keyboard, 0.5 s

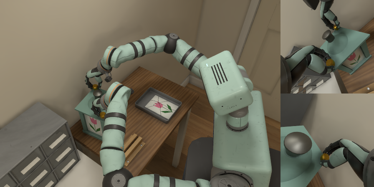R -204 792 799, 0 100 0, -97 0 23, 20, tips 11 23 105, 20 54 105, 5 56 106. L -152 791 637, 0 100 -1, 87 -1 -49, 20, tips 14 -24 104, 20 -58 105, 5 -56 105. Base. Camera 990, 0 72 69, 100 0 0

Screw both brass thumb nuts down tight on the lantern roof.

R> e59 x15 L> a1 s1 e59 x15
